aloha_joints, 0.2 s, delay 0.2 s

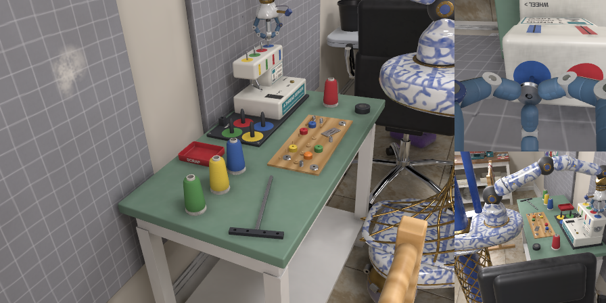R joints 2 59 -6 47 1 71 -65, 702 -74 990, 7 -9 -99, 51 86 -4, 20, tips 0 -19 132, 16 8 132, -15 8 132. Torso joints 585. Base. Camera -53 1479 1470, 47 -73 -50, -86 -50 -10
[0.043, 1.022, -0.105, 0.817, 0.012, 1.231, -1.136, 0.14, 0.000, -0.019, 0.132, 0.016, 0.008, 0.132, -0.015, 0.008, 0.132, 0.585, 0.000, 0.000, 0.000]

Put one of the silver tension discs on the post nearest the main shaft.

[0.043, 1.032, -0.104, 0.832, 0.011, 1.207, -1.135, 0.04, 0.000, -0.016, 0.131, 0.013, 0.006, 0.130, -0.013, 0.006, 0.130, 0.585, 0.000, 0.000, 0.000]
